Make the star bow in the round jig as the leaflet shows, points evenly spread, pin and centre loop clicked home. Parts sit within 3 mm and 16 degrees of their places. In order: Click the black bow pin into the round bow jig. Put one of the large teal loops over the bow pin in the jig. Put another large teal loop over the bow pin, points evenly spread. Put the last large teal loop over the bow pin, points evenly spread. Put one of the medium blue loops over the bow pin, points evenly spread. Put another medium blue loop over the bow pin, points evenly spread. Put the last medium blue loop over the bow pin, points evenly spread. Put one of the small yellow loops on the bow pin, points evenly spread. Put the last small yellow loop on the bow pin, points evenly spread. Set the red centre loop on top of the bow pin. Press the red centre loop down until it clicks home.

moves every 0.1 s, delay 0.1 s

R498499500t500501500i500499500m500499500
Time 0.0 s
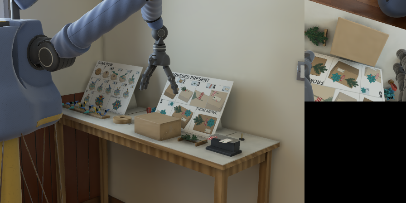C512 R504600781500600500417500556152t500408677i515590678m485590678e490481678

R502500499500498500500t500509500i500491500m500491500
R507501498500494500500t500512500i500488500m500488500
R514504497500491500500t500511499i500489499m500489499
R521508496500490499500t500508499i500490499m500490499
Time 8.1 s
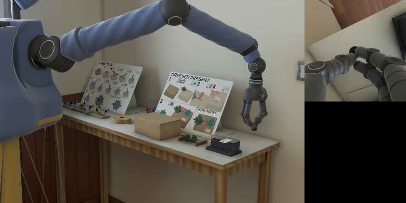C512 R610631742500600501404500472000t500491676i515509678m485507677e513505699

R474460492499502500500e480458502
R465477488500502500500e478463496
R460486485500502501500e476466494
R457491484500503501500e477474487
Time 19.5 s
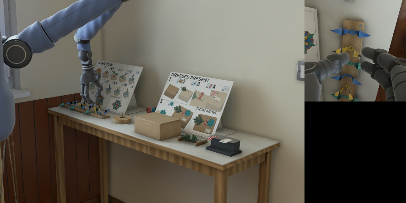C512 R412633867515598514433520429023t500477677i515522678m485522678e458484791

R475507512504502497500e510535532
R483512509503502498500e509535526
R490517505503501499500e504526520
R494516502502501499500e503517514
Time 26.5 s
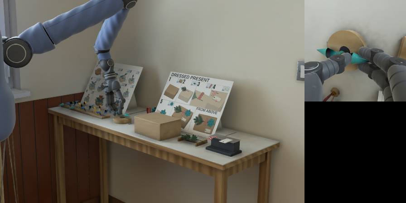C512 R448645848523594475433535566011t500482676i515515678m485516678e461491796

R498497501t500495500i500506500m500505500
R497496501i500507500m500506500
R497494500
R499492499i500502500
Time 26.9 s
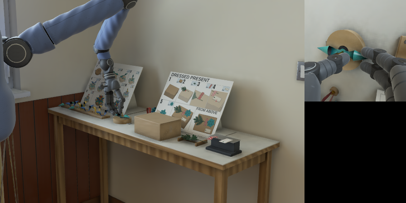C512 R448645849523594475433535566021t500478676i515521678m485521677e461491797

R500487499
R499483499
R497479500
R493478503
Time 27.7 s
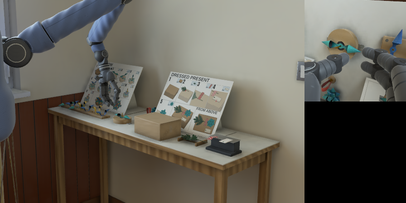C512 R439633856525594477428534561023t500477676i515522678m485522678e457485798

R460498525500478501500e490503533
R457498527500475502500e487501534
R457498528501474502500e484498533
R456499528501472502500e482496532
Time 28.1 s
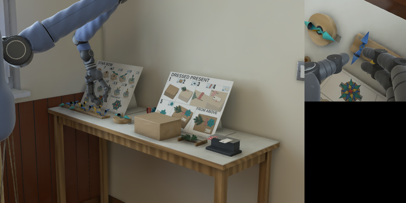C512 R424633866530594484414534537023t500477676i515522678m485522678e451485813

R457498528501471502500e481495529
R457498528501471502500e481495526
R457498528501471502500e482496524
R458498529501470502500e483497522
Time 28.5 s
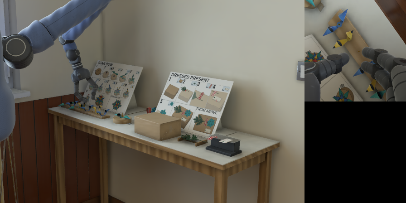C512 R402634881532595500406532492023t500477676i515522678m485522678e440481829

R459498528501471503500e485498518
R461498526501473503500
R465498524502475502500
R470499521502478502500
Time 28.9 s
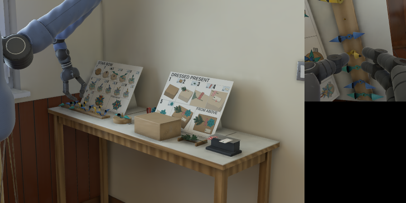C512 R384634894527595513417530453023t500477676i515522678m485522678e430478839

R477505517501481502500
R483512512501485502500
R490516506501492501500
R496515503
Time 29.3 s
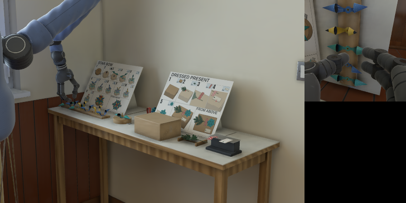C512 R375638901521596520431529434023t500477676i515522678m485522678e426480845

R498511500
R499506499
R500502498
R500500499
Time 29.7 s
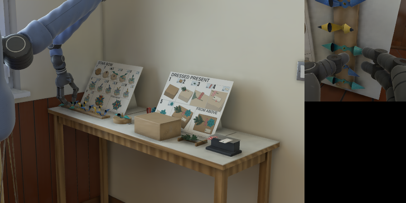C512 R374643901521596520431529433023t500477676i515522678m485522678e425483849

hold
hold
R500500499500499500500
R500504498
R501509497
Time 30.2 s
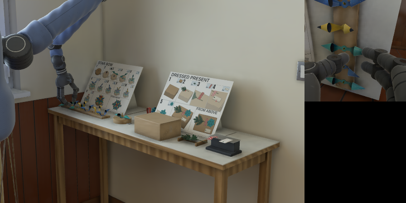C512 R374644901521596520432529433023t500477676i515522678m485522678e425484849

R501512498500499500500
R502511500
R502508502
R502505502
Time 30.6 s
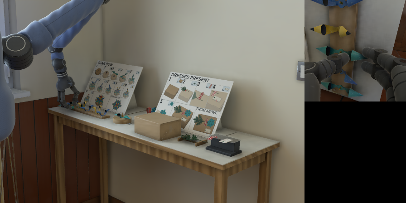C512 R375649901520596520432529432023t500477676i515522678m485522678e426487851

R501502501
R500500500
hold
hold
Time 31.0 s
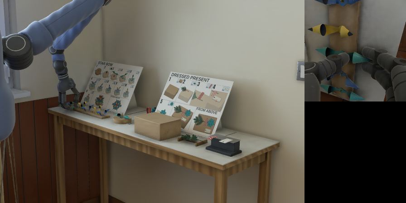C512 R376651902520596520432529432023t500477676i515522678m485522678e426489852

Rt500503500i500496500m500497500
Rt500504500i500495500m500496500
hold
Rt500504500i500495500m500496500
Rt500504500i500495500m500496500
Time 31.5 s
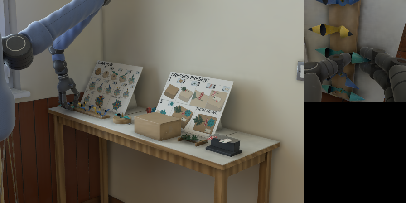C512 R376651902520596520432529432015t500481676i515518678m485519678e426489852

Rm500496500
Rt500498500i500497500m500496500
Rt500501500i500499500m500499500
R500497499i500499499
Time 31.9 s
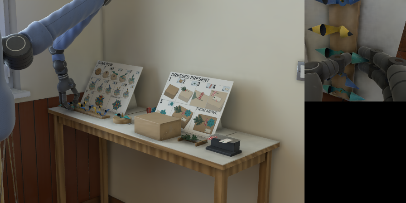C512 R376651902520596520432529432012t500482676i515515679m485516678e426489852

R500492499i500499499
R499486499
R499476499
R501468497
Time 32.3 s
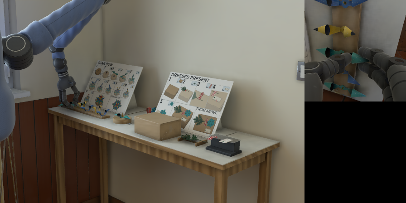C512 R376647902520596520432529432011t500482677i515515678m485517678e427487850

R511466489500501500500
R522469479
R530480471500503500500
R535491468500505499500
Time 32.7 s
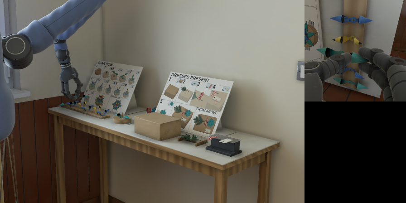C512 R383633896520596520431529433011t500482677i515515678m485517678e434481836

R536497467500506499500
R535499467499507499500e520499462
R535500466499508499500e499475468
R536498465500509499500e489464469
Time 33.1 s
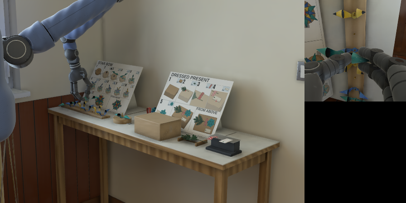C512 R399633882522596518425528440011t500482677i515515678m485517678e448483817

R537497464500509499500e500477463
R539498463499509500500e511493457
R541500463499510500500e513498455
R542499462500510499500e508495455
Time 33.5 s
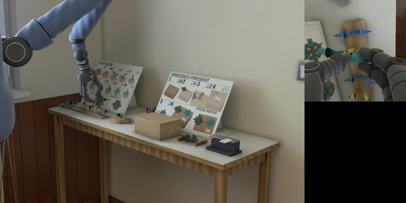C512 R416632866524596515418528450011t500482677i515515678m485517678e448472800

R541498461500511499500e503491457
R541498461499511499500e501489459
R538498464499510499500e499491465
R534499469500510499500e498493471
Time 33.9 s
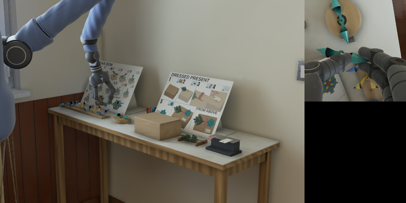C512 R435632849526596511411528464011t500482677i515515678m485517678e449468780

R526502476500509500500
R518506483499507500500
R511509489
R503510495
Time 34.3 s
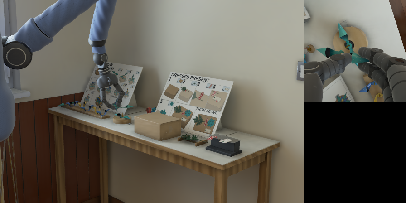C512 R446635840527596508408528474011t500482677i515515678m485517678e449466770

R500505499
R499501499
hold
hold
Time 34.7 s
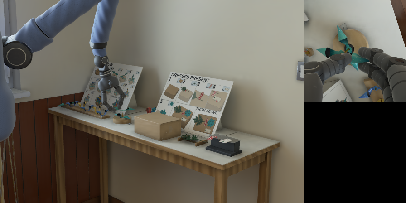C512 R447637839527596507408528474011t500482677i515515678m485517678e450468771

R498499499502500498500
R498501499503500497500
R498503499503500497500
R498504499503500498500
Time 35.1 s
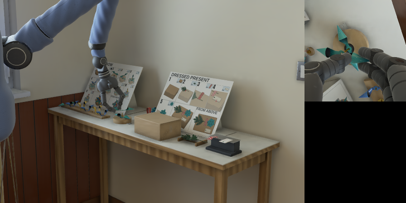C512 R446638839530595510408532475011t500482677i515515678m485517678e451469771

R498505499
R498507499
R499509499500500499500
R499510499
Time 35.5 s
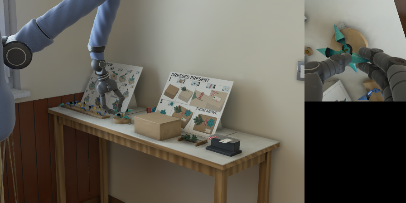C512 R446641839531594512409533476011t500482677i515515678m485517678e453471772

R499508500
R500504500
R499501499
hold
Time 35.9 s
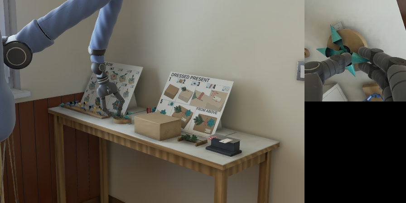C512 R446645839532594512409534476011t500482677i515515678m485517678e455475775

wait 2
R498499499i500499500m500500499
Rt500498500i500502500m500502500
R497497498t500495500i500506500m500505500
R496496498t500495500i500507500
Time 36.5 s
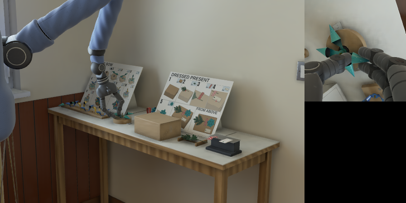C512 R446645839532594512409534476012t500482677i515515678m485517678e455475775

R497493499t500496500
R498489499
R499483499
R498478500
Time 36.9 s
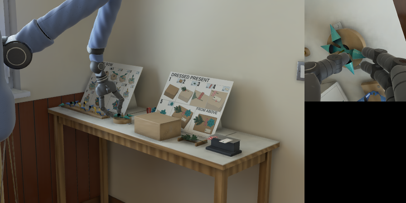C512 R445642839532594512409534476023t500477677i515522678m485521678e454473774

R491478506
R482482514e494493511
R473490523500499500500e498502526
R466496531500497500500e503510537
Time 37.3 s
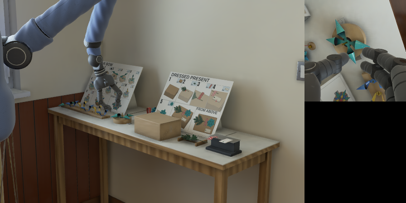C512 R442635841532594512409534476023t500476677i515522678m485522678e449467774

R460499537500496501500e504515544
R457499539500494501500e502516546
R456499538501493501500e500516544
R457498537502492501500e497513541
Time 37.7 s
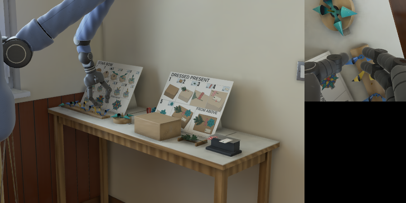C512 R427633856531594513410533471023t500476677i515522678m485522678e449472793

R457498537501491502500e493510540
R457499538501491502500e488507541
R455499539502490502500e484505541
R455498540502489502500e481503538
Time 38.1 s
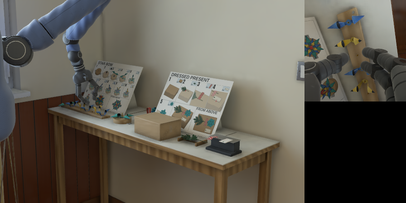C512 R405634875527595518414532459023t500476677i515522678m485522678e443474814

R455497541501489502500e478501537
R455497540501490503500e477502535
R454498540502490503500e478503534
R455498541502489502500e488516532
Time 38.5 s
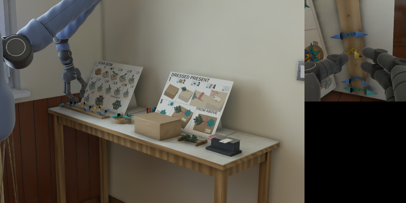C512 R385634893521595522421530447023t500476677i515522678m485522678e430473833

R457498540502490502500e495524529
R461498537502492502500e497525526
R466500531502493502500e492518524
R471505525501494502500e491517523
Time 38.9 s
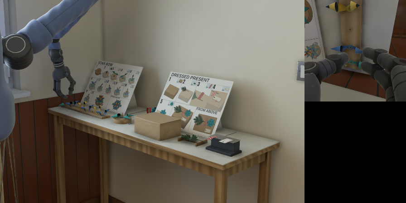C512 R366634911516595526428529437023t500476677i515522678m485522678e423480848

R479511517501496501500e500525520
R489517510e505528516
R497517504
R499511501
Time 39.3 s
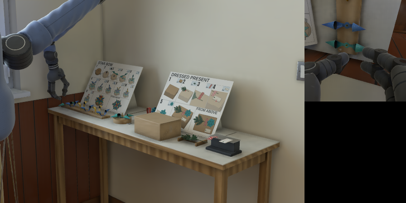C512 R356639919513595527432529433023t500476677i515522678m485522678e420488858

R499505498
R499501498
hold
hold
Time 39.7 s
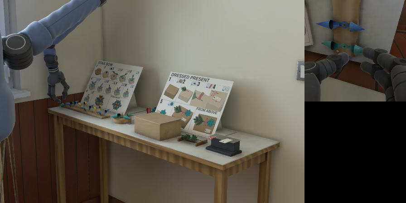C512 R356643920513595528432529433023t500476677i515522678m485522678e419490860

R500501499
R500504498500499500500
R501508498
R501511498500499500500
